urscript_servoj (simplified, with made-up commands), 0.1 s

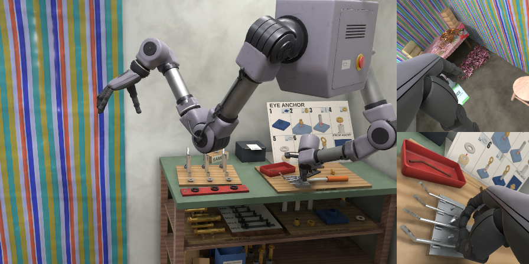R joints -37 -4 102 -50 -54 81, 206 -346 31, -3 -10 -99, 52 -85 7, 0, tips 15 39 108, 21 52 109, 5 45 63, -12 43 56, -28 40 51. L joints 26 2 115 -26 -109 32, 507 353 383, 5 0 -100, -68 -73 -4, 96, tips 15 12 123, 26 -105 124, 5 -106 125, -16 -106 122, -40 -102 103. Torso joints 766. Base. Camera -596 1169 704, 65 -70 -28, -73 -69 3
right: servoj([-0.6423, -0.0678, 1.7764, -0.8761, -0.9421, 1.4181])
right: rq_move(255)
right: set_thumb([0.015, 0.039, 0.108])
right: set_index([0.021, 0.052, 0.109])
right: set_middle([0.005, 0.045, 0.063])
right: set_ring([-0.012, 0.043, 0.056])
right: set_little([-0.028, 0.040, 0.051])
left: servoj([0.4568, 0.0321, 2.0037, -0.4536, -1.9023, 0.5563])
left: rq_move(0)
left: set_thumb([0.015, 0.012, 0.123])
left: set_index([0.026, -0.105, 0.124])
left: set_middle([0.005, -0.106, 0.125])
left: set_ring([-0.016, -0.106, 0.122])
left: set_little([-0.040, -0.102, 0.103])
set_torso([0.766])
set_base([0.000, 0.000, 0.0000])

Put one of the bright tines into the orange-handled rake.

right: servoj([-0.6389, -0.0644, 1.7614, -0.8777, -0.9336, 1.4284])
right: set_thumb([0.016, 0.044, 0.105])
right: set_index([0.021, 0.047, 0.106])
right: set_ring([-0.012, 0.042, 0.056])
right: set_little([-0.028, 0.040, 0.050])
set_base([0.000, 0.000, -0.0002])
